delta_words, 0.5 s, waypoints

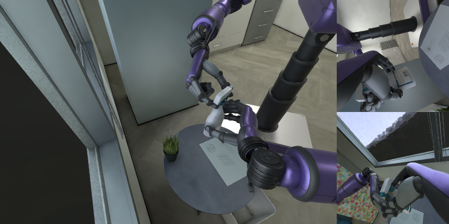R 207 505 514, 62 43 -66, -76 14 -63, 35, tips 26 40 218, 26 125 220, 11 76 130, -18 70 115, -38 68 104. L 212 631 483, -57 45 69, -77 0 -64, 93, tips 27 -23 218, 37 -141 220, 8 -144 220, -22 -134 212, -48 -140 191. Camera 1413, -3 75 66, 100 4 0

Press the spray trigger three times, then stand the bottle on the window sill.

R left 1 near 1 tipaway 0 close 26t504542489i505464490m500499488r500501490l501502492 L up 2 tipaway 0 close 15t498466495i499520498m500515496r500501500l500499500
